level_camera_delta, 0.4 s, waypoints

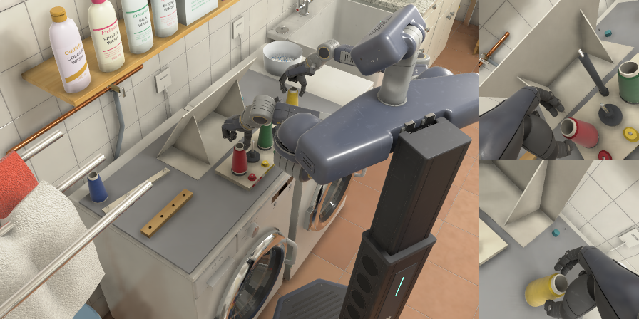R 209 1124 1538, 0 100 0, -90 0 44, 51, tips 15 14 124, 24 80 125, 7 80 126, -10 40 66, -21 39 59. L -1 1063 1177, 0 100 0, 68 0 -73, 48, tips 15 -15 124, 24 -78 126, 6 -78 125, -10 -40 65, -21 -40 59. Base. Camera 1229, 0 70 72, 100 0 0

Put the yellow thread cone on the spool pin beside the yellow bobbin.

R500500500500500500501t500500500i500500500m500500500r500500500l500500500 L438443488527456494501t500500500i500500500m500500500r500500500l500501501 B500500500
